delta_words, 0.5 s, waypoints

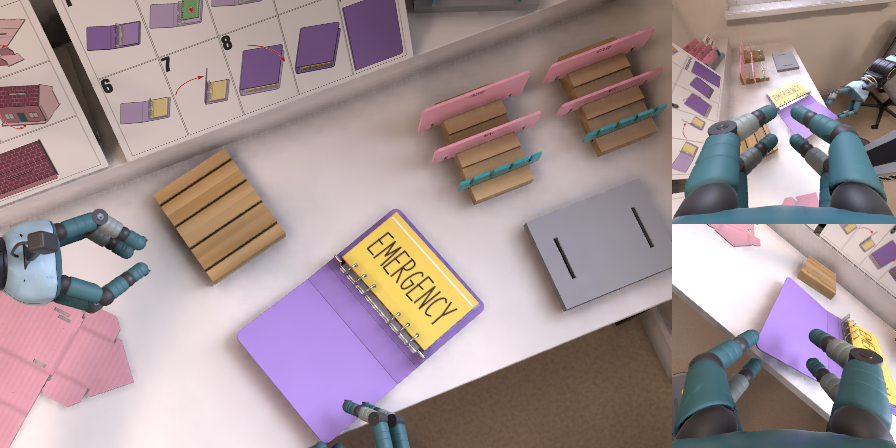R 20 1266 69, -57 48 67, 52 -42 74, 51, tips 18 -33 131, 19 34 131, -19 34 131, -19 -34 131. L -216 1005 233, 84 52 14, 15 3 -99, 13, tips 18 14 131, 19 -15 131, -19 -15 131, -19 14 131. Base. Camera 1310, 1 96 26, 100 -1 0

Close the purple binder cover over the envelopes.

R left 10 up 34 away 25 tipaway 0 close 1t500500500i500500500m500500500 L right 0 close 1t500499499i500500499m500500500r500500500 B500500500
